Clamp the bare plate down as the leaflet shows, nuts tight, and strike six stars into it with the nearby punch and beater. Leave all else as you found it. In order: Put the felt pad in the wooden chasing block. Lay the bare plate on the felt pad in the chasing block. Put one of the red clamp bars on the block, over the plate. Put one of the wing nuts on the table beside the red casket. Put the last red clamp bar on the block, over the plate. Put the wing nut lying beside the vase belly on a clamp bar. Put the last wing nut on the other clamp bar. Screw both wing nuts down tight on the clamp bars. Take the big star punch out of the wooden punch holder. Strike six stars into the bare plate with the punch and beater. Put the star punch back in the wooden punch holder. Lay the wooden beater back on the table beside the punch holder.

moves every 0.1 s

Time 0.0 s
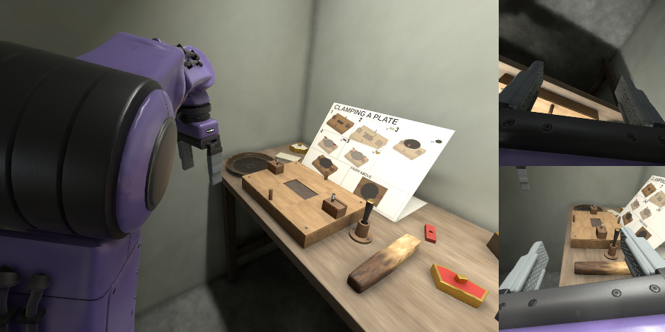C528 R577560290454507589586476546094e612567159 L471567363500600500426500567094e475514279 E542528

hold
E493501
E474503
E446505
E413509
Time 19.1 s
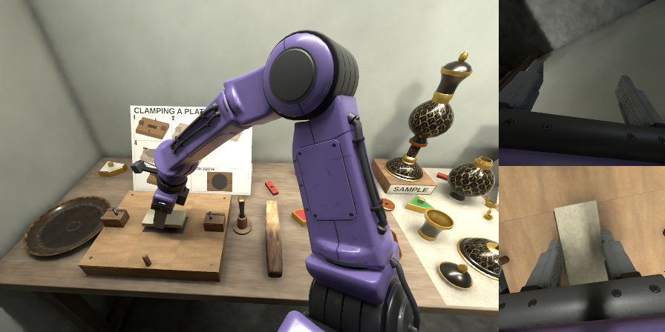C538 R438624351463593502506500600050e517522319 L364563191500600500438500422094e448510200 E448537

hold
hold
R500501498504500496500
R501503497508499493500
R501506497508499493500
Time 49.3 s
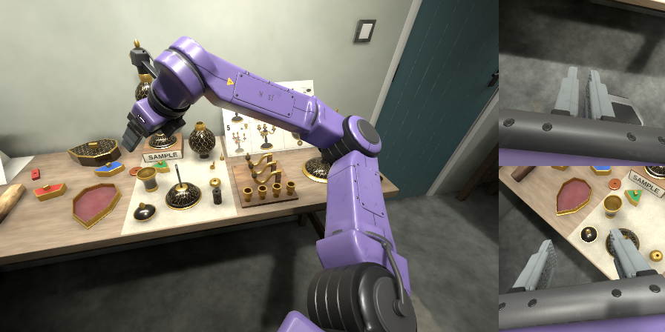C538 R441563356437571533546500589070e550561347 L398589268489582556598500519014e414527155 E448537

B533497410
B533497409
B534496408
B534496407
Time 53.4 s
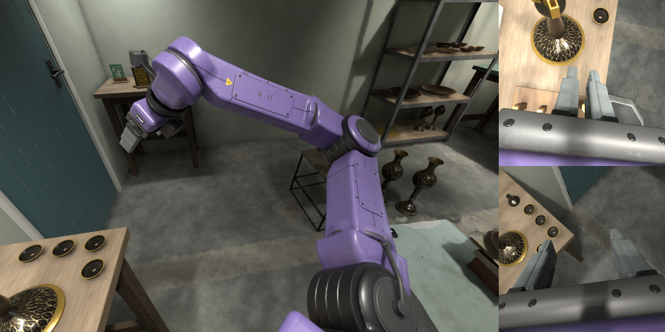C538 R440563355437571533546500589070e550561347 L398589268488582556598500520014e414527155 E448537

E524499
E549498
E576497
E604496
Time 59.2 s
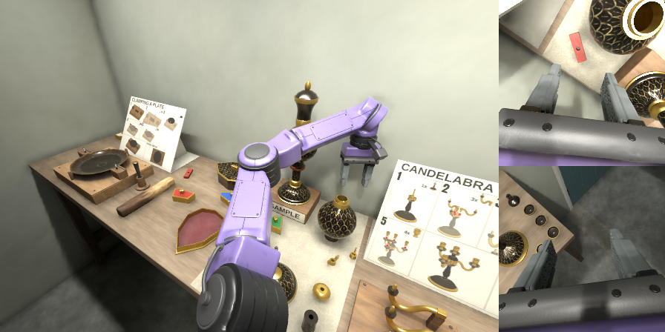C532 R631565178567571522531500405070e548563106 L581607391503600492401503513053e505569359 E583531

L507539510
L503539504
L501539502
L501539501
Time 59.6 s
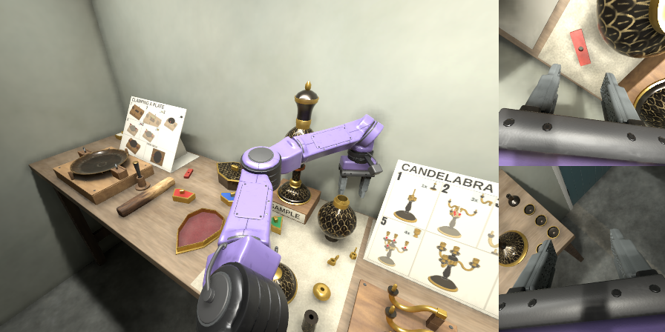C532 R631565178567571522531500405070e548563107 L582620393503600494401503513053e506572360 E583531

L500538501
L500536500
L500528500
L500518500
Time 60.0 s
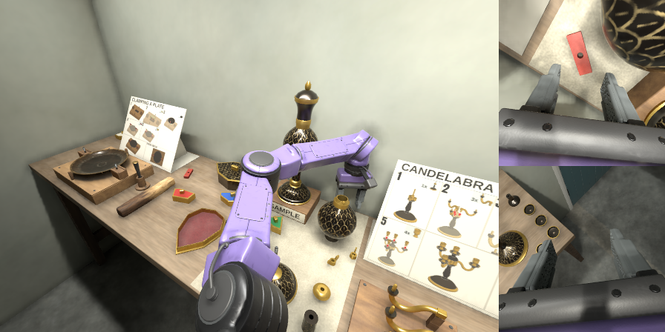C532 R631565178567571522531500405070e548563106 L582631393503600494401503513053e505575360 E583531

hold
hold
hold
hold
L500507499
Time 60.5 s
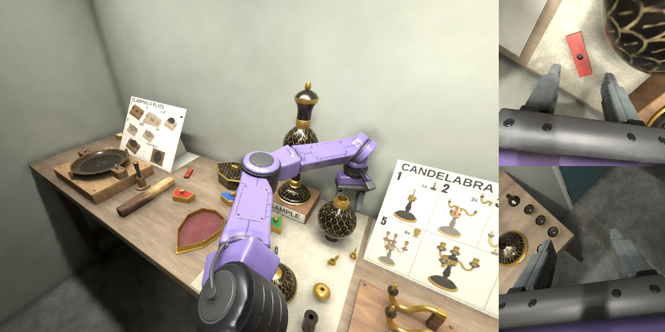C532 R631565178567571522531500405070e548563106 L582632393503600494401504513053e505575360 E583531

L500515499499500500500
L499523499
L499526499
L500525499
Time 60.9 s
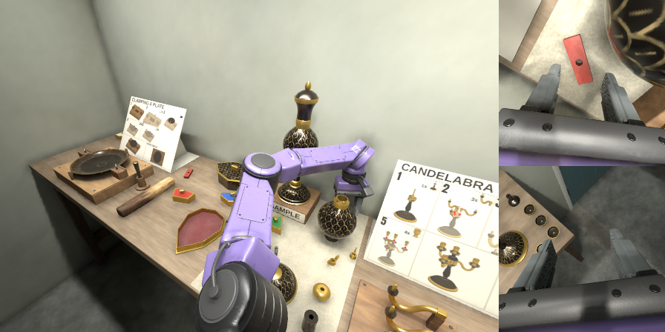C532 R631565178567571522531500405070e548563106 L582639393503600493401504513053e505576360 E583531

L500523499
L500516499500501500500
hold
hold
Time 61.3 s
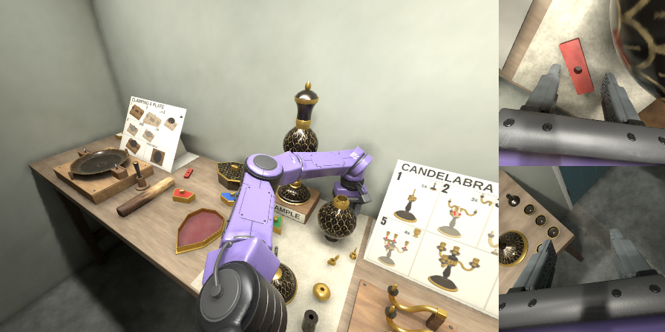C532 R631565178567571522531500405070e548563106 L582644393503600493401504514053e506577360 E583531

hold
hold
L500500500500500500460
L500500500500500500460
L500500500500500500466
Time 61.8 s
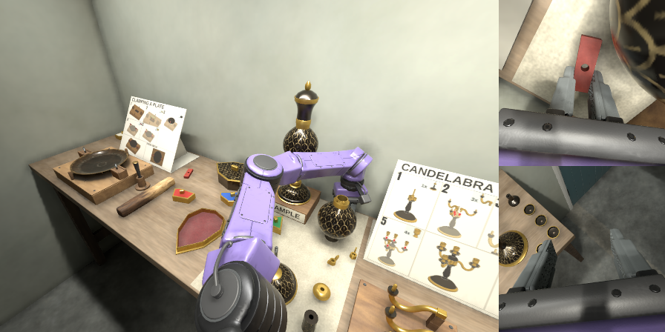C532 R631565178567571522531500405070e548563106 L582644393503600493401504514021e506577360 E583531

hold
hold
hold
L502492499500498500500
L504484498500496500500
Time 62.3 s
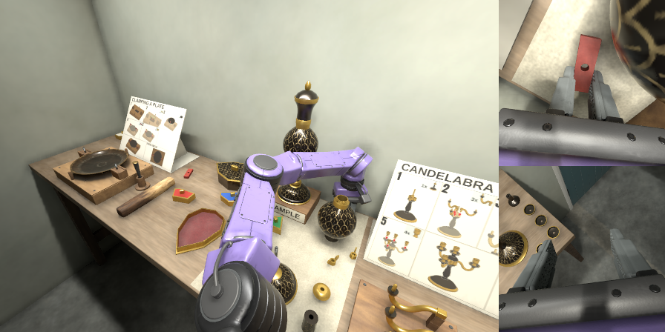C532 R631565178567571522531500405070e548563106 L582643393503600493401504513021e506577360 E583531

L507476497500493500500
L508472496500490500500
L508469495500486500500
L507468495499483500500
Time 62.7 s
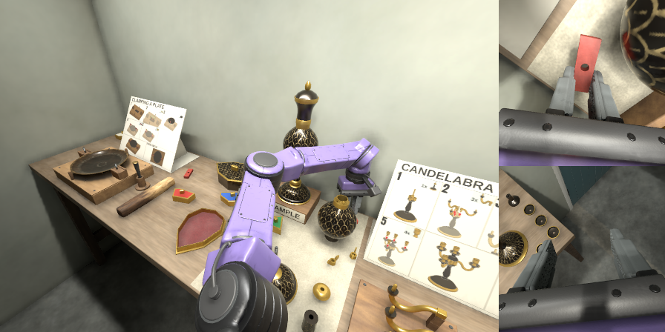C532 R631565178567571522531500405070e548563106 L585635392504600493400504502021e506576360 E583531

L505465496499481500500
L502462498500479500500
L500457500500481500500
L498451501501483500500
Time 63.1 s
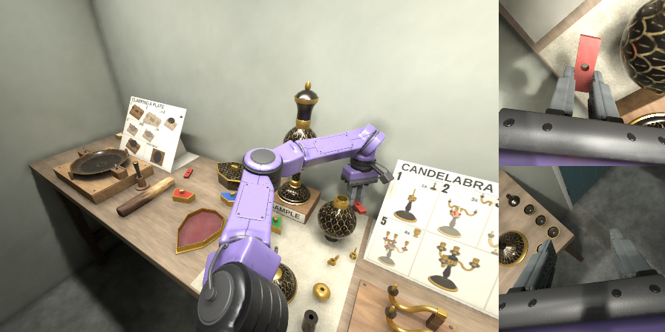C532 R631565178567571522531500405070e548563106 L585623391505600494402504480021e506573360 E583531

L497445502502486498500
L497441501506489496500
L497442492509492494500
L498446481512496493500
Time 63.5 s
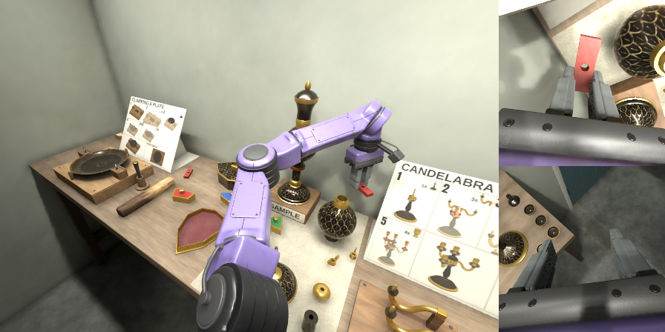C532 R631565178567571522531500405070e548563106 L585605390510599501405510469021e504570359 E583531

L499458464511501493500
L501469450510505495500
L501479440508507496500
L502484437507507497500
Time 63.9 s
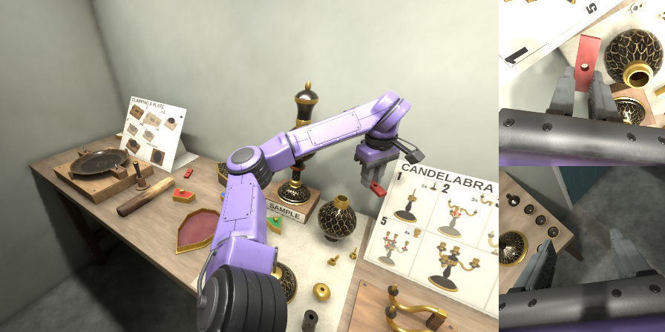C532 R631565178567571522531500405070e548563106 L585595376516598512405519475021e499572360 E583531

L501487444505507498500
L501490454504506499500
L500494471
hold
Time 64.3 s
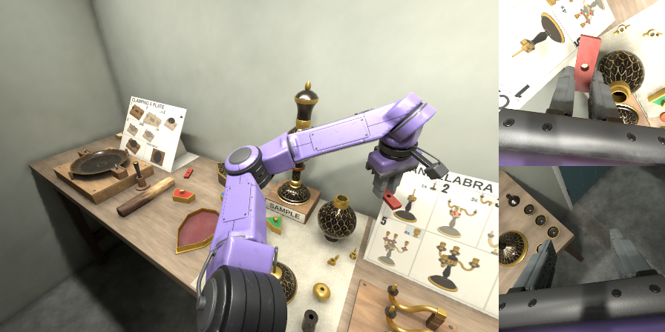C532 R631565178567571522531500405070e548563107 L585592362519597516404521481021e498572360 E583531

L500499494500501500500
hold
hold
hold
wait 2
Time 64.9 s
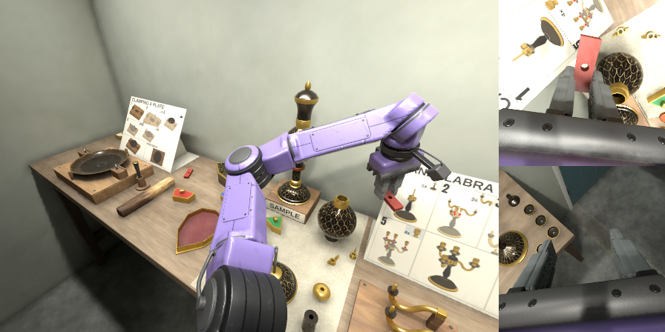C532 R631565178567571522531500405070e548563106 L585592361519597515404521482021e498572360 E583531

B497500498
B492500496
L499499500 B485500492
B478500488
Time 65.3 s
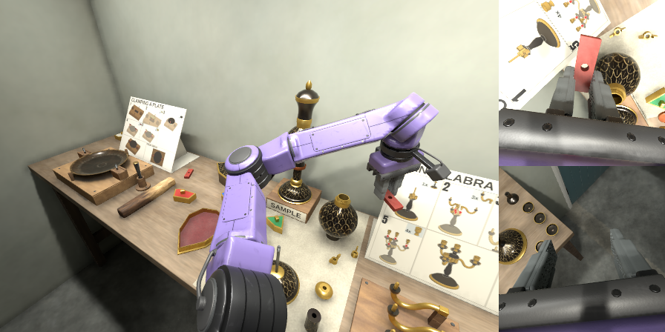C532 R631565178567571522531500405070e549563107 L585592361518597515404521482021e498572360 E583531

B472500484
B466501480
B460501477
L500499499 B454501475
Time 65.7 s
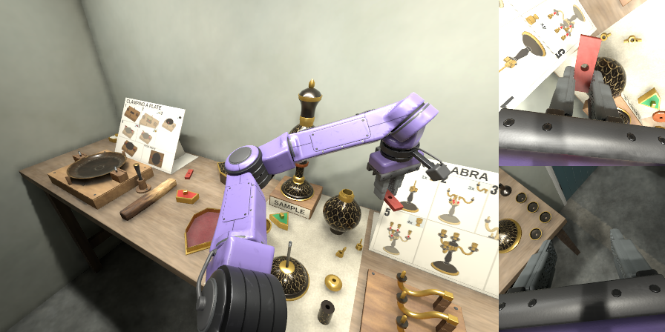C532 R631565178567571522531500405070e551563107 L585592361518597515404521482021e499572361 E583531

R498499499 B449501475
B444502471
B440502468
B436502467
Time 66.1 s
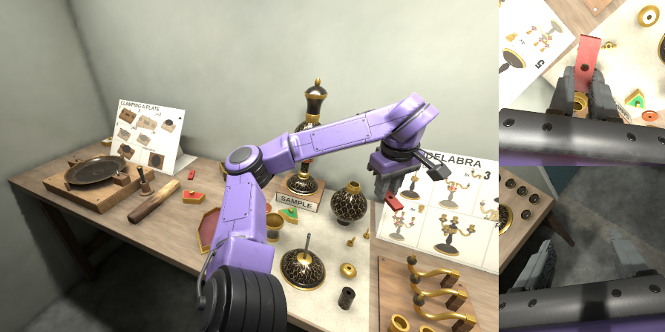C532 R631565178567571522531500405070e552563108 L585592361518597515404521482021e500572361 E583531

R499499499 B432502466
B428502463
L499499500 B426503461
B424503461
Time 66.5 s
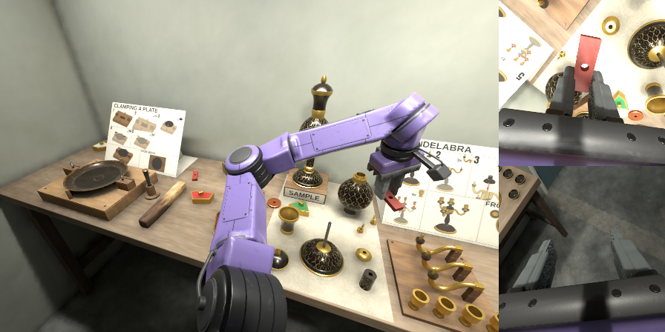C532 R631565178567571522531500405070e554563108 L585592361519597515404521482021e500572361 E583531

B422503460
B420503461
B420503459
B420503459
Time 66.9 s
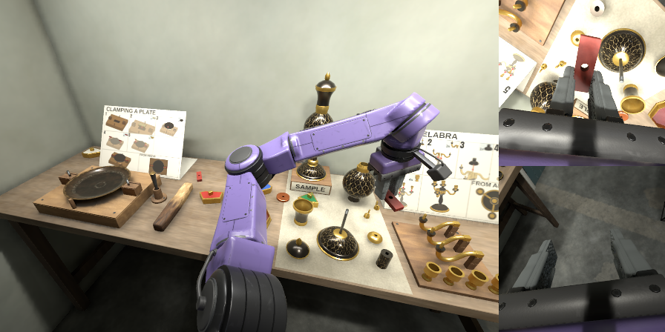C532 R631565178567570522531500405070e554563108 L585592361519597515404521482021e501572361 E583531

B421503459
R500501500 B421503459
B423503460
B425503462
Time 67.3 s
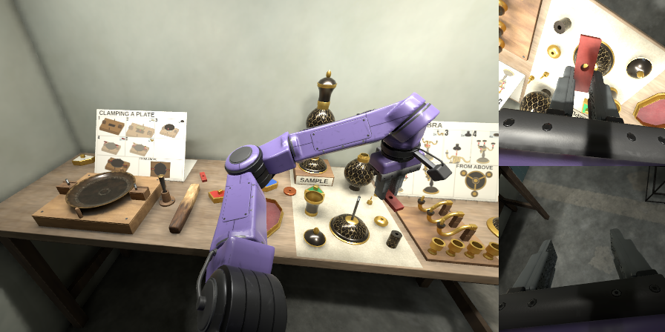C532 R631565178567570522531500405070e553564108 L585592361519597516404521482021e500572361 E583531

B428503463
B430503465
B434502467
B438502469
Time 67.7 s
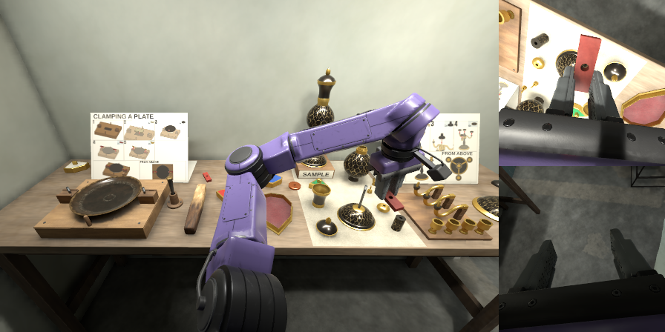C532 R631565178568570522531500405070e552564107 L585591361519597516404521482021e500572361 E583531

B443502471
B447502472
B453502477
R501500501 B458501480
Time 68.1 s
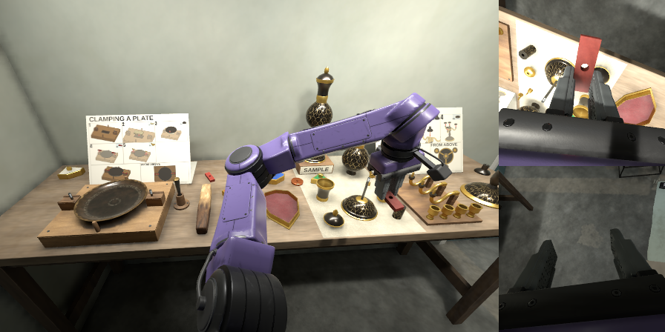C532 R631565178568570522531500405070e551564107 L586591361519597516404521482021e500572361 E583531

L500500501 B464501483
R502500502 B469501486
B476501487
L500500500 B482501492
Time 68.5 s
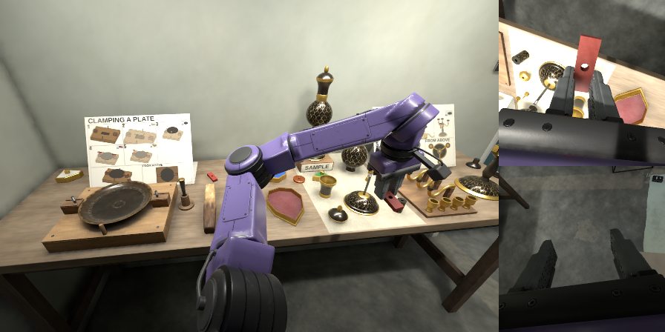C532 R631565178568570522531500405070e550563107 L585591361519597516404521482021e499572361 E583531

B489501495
hold
B501501501
B504501507
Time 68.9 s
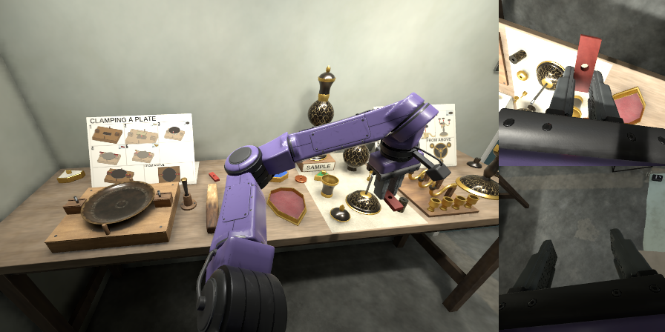C532 R631565178568570522531500405070e548563106 L585592361519597515404521482021e498572360 E583531

B507501514
B510501522
B513501529
L500500501 B515501536
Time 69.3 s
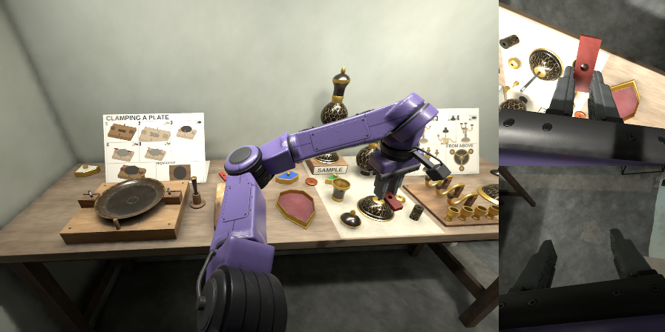C532 R631565178567570522531500405070e546563106 L585592361519597515404521482021e499572360 E583531

R501501501 B517501542
B520501548
R500500501 L499500501 B523502554
B525502560
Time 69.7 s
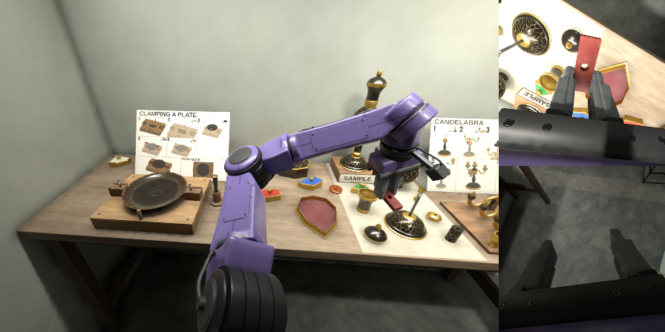C532 R631565179567570522531500405070e544563105 L585591362519597516404521482021e500572360 E583531

R501500502 B526502565
B528502568
L499499500 B530502574
B532503578
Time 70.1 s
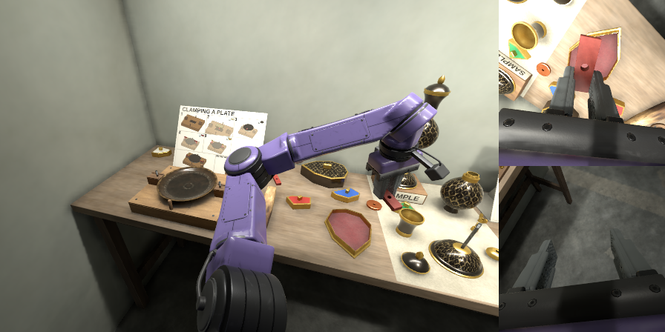C532 R631565179567571522531500405070e544563105 L585592362519597515404521482021e500572360 E583531

B533503581
L499500501 B534503583
B534503584
B535503587
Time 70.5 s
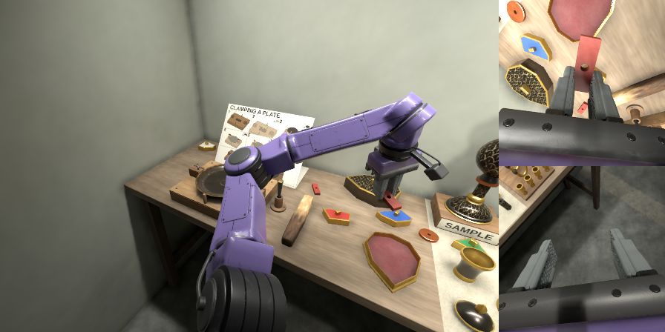C532 R631565179567571522531500405070e543563105 L584592362519597515404521482021e500572360 E583531

B535503588
B535503588
R500500501 B535503589
B535503588
